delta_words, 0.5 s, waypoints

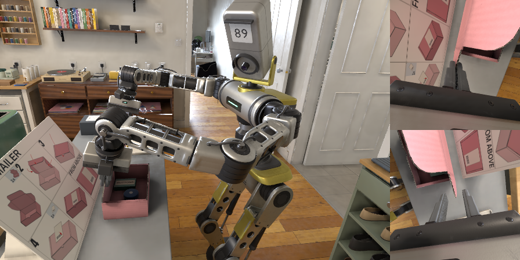R -267 380 847, -18 94 -31, -96 -23 -14, 32. L -233 412 570, -26 94 24, 96 23 14, 2. Base. Camera 574, 2 40 92, 100 -4 0

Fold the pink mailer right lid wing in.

R left 4 down 30 near 10 cw 1 close 32 L down 2 tipaway 0 close 2 B500500500
